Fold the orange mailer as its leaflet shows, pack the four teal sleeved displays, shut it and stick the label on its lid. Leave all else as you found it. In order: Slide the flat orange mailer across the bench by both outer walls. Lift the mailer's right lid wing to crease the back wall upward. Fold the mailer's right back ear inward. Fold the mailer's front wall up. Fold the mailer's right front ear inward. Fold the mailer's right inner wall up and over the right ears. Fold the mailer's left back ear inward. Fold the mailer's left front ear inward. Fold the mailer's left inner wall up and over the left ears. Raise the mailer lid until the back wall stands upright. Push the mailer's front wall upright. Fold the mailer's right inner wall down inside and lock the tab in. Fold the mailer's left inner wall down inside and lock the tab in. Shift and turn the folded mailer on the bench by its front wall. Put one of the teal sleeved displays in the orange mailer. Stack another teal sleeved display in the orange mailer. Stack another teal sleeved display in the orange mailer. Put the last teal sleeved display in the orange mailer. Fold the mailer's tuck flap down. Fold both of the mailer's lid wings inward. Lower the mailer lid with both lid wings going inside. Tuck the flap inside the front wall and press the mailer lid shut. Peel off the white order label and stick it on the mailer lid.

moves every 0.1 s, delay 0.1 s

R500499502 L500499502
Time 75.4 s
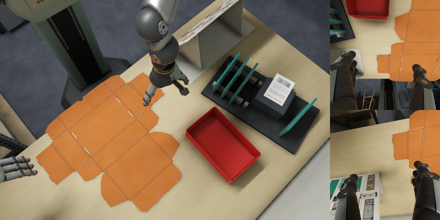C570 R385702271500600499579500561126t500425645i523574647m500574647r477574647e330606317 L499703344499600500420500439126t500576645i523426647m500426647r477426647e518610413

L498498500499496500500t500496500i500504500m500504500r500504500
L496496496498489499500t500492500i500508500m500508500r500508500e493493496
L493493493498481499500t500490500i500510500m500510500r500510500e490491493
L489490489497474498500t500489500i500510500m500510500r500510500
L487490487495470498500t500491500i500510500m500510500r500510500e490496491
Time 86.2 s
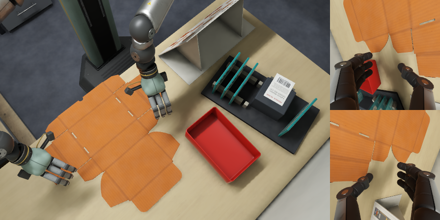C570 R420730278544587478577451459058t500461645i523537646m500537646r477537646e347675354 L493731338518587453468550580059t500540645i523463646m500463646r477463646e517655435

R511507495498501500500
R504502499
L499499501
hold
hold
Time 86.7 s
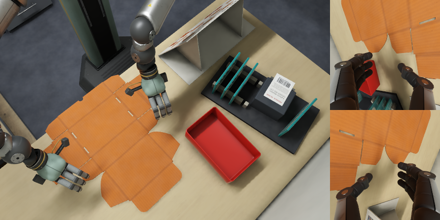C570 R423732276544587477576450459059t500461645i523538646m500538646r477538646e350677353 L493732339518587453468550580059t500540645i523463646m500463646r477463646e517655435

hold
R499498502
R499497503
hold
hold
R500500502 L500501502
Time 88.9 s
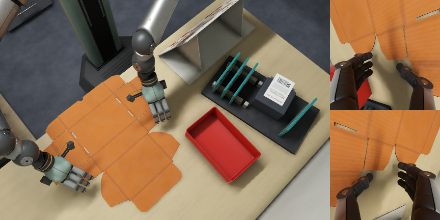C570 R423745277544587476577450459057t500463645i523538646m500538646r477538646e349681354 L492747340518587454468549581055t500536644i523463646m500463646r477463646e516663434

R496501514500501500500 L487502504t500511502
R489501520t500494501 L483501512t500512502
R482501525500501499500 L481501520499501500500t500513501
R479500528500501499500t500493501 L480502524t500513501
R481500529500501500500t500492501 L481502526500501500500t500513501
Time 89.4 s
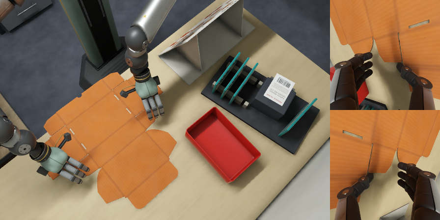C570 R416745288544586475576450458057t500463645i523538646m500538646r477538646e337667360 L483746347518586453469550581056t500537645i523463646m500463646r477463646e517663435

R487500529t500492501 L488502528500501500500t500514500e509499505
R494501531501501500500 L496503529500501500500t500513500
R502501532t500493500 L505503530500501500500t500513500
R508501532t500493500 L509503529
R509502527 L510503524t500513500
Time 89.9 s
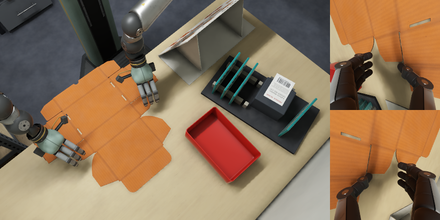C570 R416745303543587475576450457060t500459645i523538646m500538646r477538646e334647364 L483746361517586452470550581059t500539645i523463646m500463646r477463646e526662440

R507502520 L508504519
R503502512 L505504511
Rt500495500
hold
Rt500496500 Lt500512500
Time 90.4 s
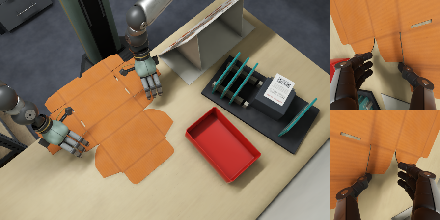C570 R417745307543587475576450457060t500460645i523538646m500538646r477538646e334645364 L485746364517587453469550581059t500540645i523463646m500463646r477463646e529663442

R501501502 L502502503
R501495501 L503497503t500511500
R501489500t500493500i500503500m500503500r500503500 L501490502500501499500t500505500i500502500m500502500r500502500
R501484496500498497500t500493500i500506500m500506500r500506500 L492484503500504499500t500494500i500505500m500505500r500505500e497488498
R501484494499496495500t500494500i500509500m500509500r500509500e497497503 L481482506499508500500t500489500i500508500m500508500r500508500e496487498
R501489492499492492500t500493500i500511500m500511500r500511500 L467488511499513500500t500488500i500511500m500511500r500511500
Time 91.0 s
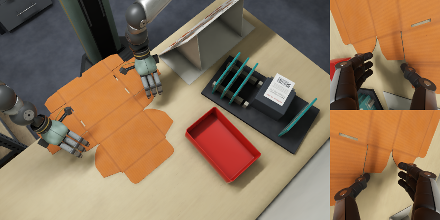C570 R418740305546586476575448459070t500453645i523541646m500541646r477541646e333642365 L483741365515587452473550582060t500543645i523465646m500465646r477465646e529658442

R502495491500489490500t500491500i500512500m500512500r500512500 L456496514499516500500t500489500i500512500m500512500r500512500
R503494489499488489500t500493500 L451499514499518500500t500488500i500512500m500512500r500512500
R504497490499488488500 L451502516500518500500t500488500i500512500m500512500r500512500
R504496490499488488500 L452500516499518500500t500488500i500505500m500505500r500505500e488502491
R503496491499488489500 L452500516499518500500t500488500i500505500m500505500r500505500e486500489
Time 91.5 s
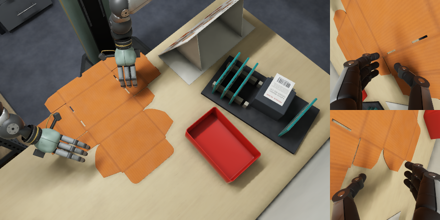C570 R420737299567573488570432477091t500445645i523554646m500554646r477554646e333647365 L456740374498586449503552586025t500525645i523483647m500483647r477483647e524659438

R503497491499489489500 L452500516499518500500t500493498i500504499m500504499r500504499e485503489
R504497490499489489500 L451501516499518500500t500499500i500501500m500501500r500501500e483504488
R504496490499488489500 L452500515499518500500t500498500i500501500m500501500r500501500e482504489
R503497490499488489500 L454501514500517501500t500496499i500502500m500502500r500502500e483505489
R502498492499490491500 L467506511500512501500t500485494i500507497m500507497r500507497
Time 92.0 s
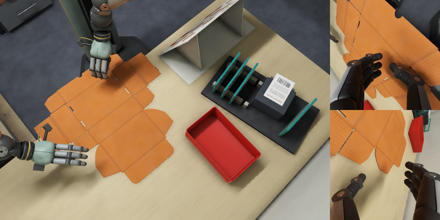C570 R422735293582558503558419493092t500445645i523554646m500554646r477554646e336665361 L429740382481585451531553579015t500518645i523485646m500485646r477485646e514661433

R503497494499492492500 L483511506500507500500t500498500i500500501m500500501r500500501
R505496497499492493500 L490513505500504500500t500497500i500502500m500502500r500502500
R505498499500492494500 L494511504t500505503i500497502m500497502r500497502
R504497498500493494500 L499510502500501500500
R504498499500494495500 L500510501
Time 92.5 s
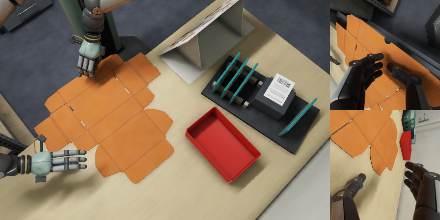C570 R424735289587547514547412500092t500445645i523554646m500554646r477554646e349677353 L424746384477585452537553577009t500514644i523487646m500487646r477487646e511665432

R504497498499494495500e539496481 L500509501
R504496496499494495500e542492482 L500508502i500499500m500499500r500499500
R504494495499495495500e536491485 L501507502
R502495495499495495500 L501507502
R501496496499494495500 L500506501t500502501
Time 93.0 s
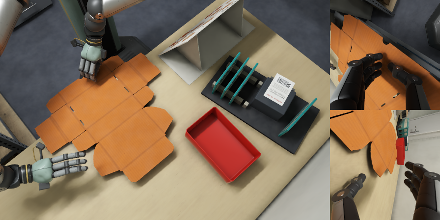C570 R425733286590538523538408506092t500445645i523554646m500554646r477554646e366674345 L424751384477585453537553577012t500515644i523486647m500486647r477486647e511668432

R501498496499494495500 L500506501
R502499497499494495500 L500506501
R507499504500496497500 L500504501t500502501
R513500512
R519500518500500499500 Lt500502501
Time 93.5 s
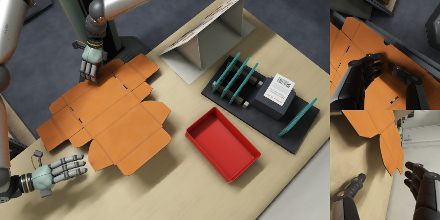C570 R428733285590531531530405510092t500445645i523554646m500554646r477554646e373675344 L424754384477585453537553577013t500516645i523485647m500485647r477485647e511670432

R524501522
R526502524
R526502523e489514506 Lt500502500
R522500520e486515507 L500497501
R516498516t500501500i500499500m500499500r500499500e488513506 L501493501
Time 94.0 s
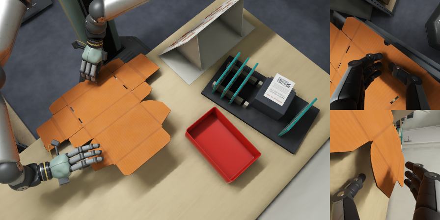C570 R442734296590531531529405510092t500445645i523554646m500554646r477554646e366680347 L424753384477585453537553577013t500517645i523485647m500485647r477485647e511670432

R511498511t500502500i500498500m500498500r500498500e494508504 L501488500
R505499506t500501500i500499500m500499500r500499500 L502484499
R501500503i500496500m500496500r500496500 L506483494
R499500502t500504500i500497500m500497500r500497500 L510484488t500499500
R499501502t500513501i500493501m500493501r500493501 L518489479e510490504
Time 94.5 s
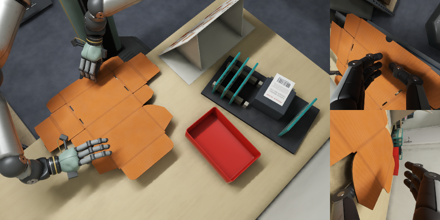C570 R445735298590531531529405510089t500446645i523552646m500552646r477552646e364683348 L426747382477585453537553577014t500518645i523485647m500485647r477485647e513665433

R499501502t500524499i500489501m500489501r500489501 L526493468e511494506
R500501502t500523498i500489500m500489500r500489500 L531496463e512497506
R500501502t500524496i500488500m500488500r500488500 L532496462e510498505
R499501502t500510499i500496500m500496500r500496500 L526500470e505501503
R499501502t500491501i500497500m500497500r500497500 L515507483e502506501
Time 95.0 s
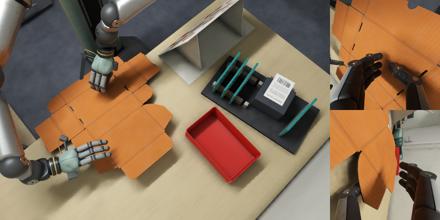C570 R445736298590531531529405510049t500471644i523538647m500538647r477538647e365683348 L440744363477585453537553577013t500517645i523485647m500485647r477485647e518663435

R499502503t500484502i500501500m500501500r500501500 L506511493e499506499
R499501503t500487501i500496500m500496500r500496500 L503512499
R499501503t500490500i500499500m500499500r500499500 L501512501
R500500502t500494500i500500499m500500499r500500499 L501510501
R500500502i500502500m500502500r500502500 L500508501t500505502
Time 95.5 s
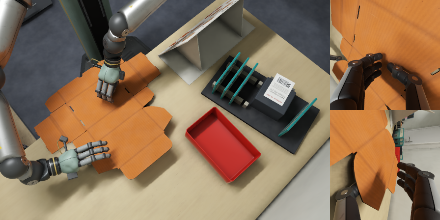C570 R444738298590531531529405510062t500456645i523536647m500536647r477536647e365684347 L443749360477585453537553576009t500512643i523485647m500485647r477485647e518666435

Rt500500499 Lt500507503
Rt500502500i500501500m500501500r500501500 Lt500509504
Rt500504500 Lt500511505
Rt500505500 Lt500512506
Rt500506500 Lt500514506
R499497502499500500500t500507500 Lt500515506
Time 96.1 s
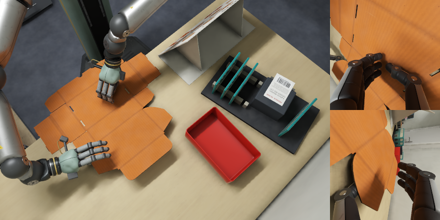C570 R444738298590531531529405510064t500456645i523538647m500538647r477538647e365684347 L443749360477585452537553576007t500510643i523485647m500485647r477485647e518666435

R497494504496498498500 Lt500516506
R494490507493495496500t500506500 Lt500517506
R491484510490494495500t500505500 Lt500518506
R489479512488493494500t500505500 Lt500519506
R488477515487493493500 Lt500519506
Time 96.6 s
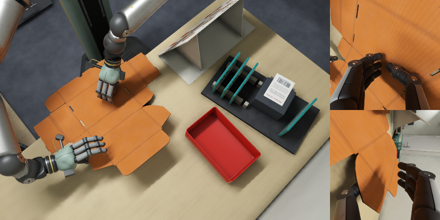C570 R440732301589529535520406527060t500461645i523538647m500538647r477538647e359680349 L442749359477585452537553576008t500512643i523485647m500485647r477485647e518666435

R488476516487493493500 Lt500520506
R486477517487492493500 Lt500521506
R485479518487492493500t500503499 Lt500522506
R485482520487492493500 Lt500522506
R483484522486491493500 Lt500523506
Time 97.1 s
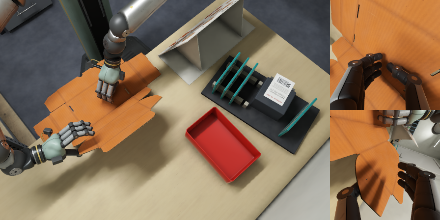C570 R433721311587527541503414552058t500462645i523538647m500538647r477538647e346674354 L442749359477585452537553576010t500513644i523485647m500485647r477485647e518666435

R482486522487492493500
R481490522488493493500 L501508502t500523505
R480492523487492493500t500502500e478473514 Lt500523505
R480493523487492493500e481469514 Lt500523505
R480496524488492492500t500501500e484474513 Lt500523505
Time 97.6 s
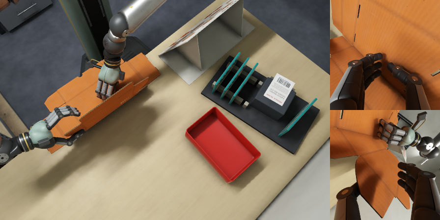C570 R423716322584528547483431571058t500462645i523538647m500538647r477538647e334660362 L442748359476585452537553576011t500514644i523485647m500485647r477485647e518665435

R480499522489492492500
R483500518490493494500
R490500511494495497500t500501500
R500499501500499500500
R509499492506504504500
